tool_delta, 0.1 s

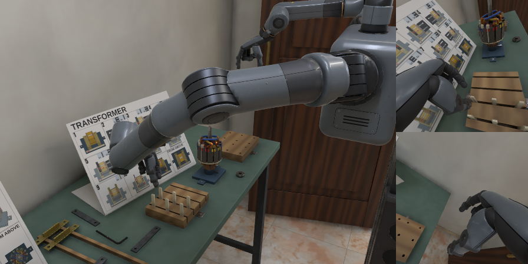R 210 387 1471, 0 100 0, -81 0 59, 50, tips 16 1 124, 28 91 126, 6 44 75, -13 40 66. L -132 601 954, 26 97 -4, 6 -6 -100, 13, tips 17 -26 124, 25 -67 125, 6 -44 75, -13 -40 67. Base. Camera 704, 0 42 91, 100 0 0

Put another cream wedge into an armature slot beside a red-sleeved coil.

R500500500500500500499t500500500i500500500m500500500r500500500 L500500500500500500499t500500500m500500500r500500500 B500500500
